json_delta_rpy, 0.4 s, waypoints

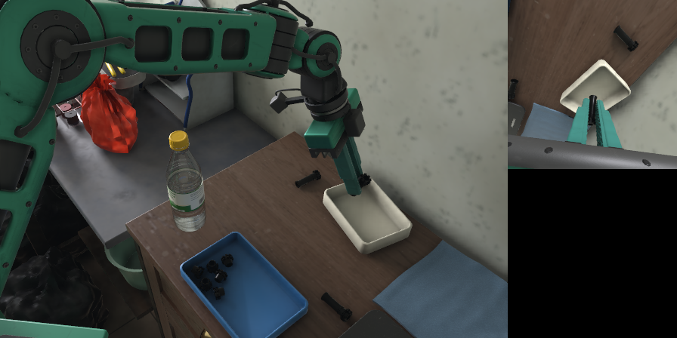R 760 462 98, 37 -7 -92, 36 93 8, 13. Camera 636 -154 720, -7 71 -70, 99 10 0

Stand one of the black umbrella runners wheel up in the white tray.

{"arm": {"position": {"x": 44.4, "y": -16.5, "z": -16.6}, "rotation": {"roll": -8.7, "pitch": -13.6, "yaw": 6.1}, "grip": 0.00}}
